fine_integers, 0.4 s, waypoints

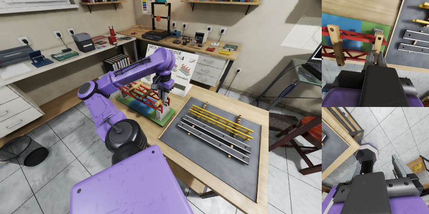R 398 -256 243, 0 0 -100, -1 -100 0, 94. L 300 448 154, 0 0 -100, 44 -90 0, 15. Head 62 47. Camera 87 71 548, 32 60 -73, 88 -47 0
39756,-25638,24256,-31384,145,-9,9400,30008,44771,15426,-30589,-7072,53,1480,10828,8192

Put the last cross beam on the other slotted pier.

39765,-25643,24248,-31383,143,-7,9400,30008,44765,14813,-30590,-7075,48,0,10799,8194
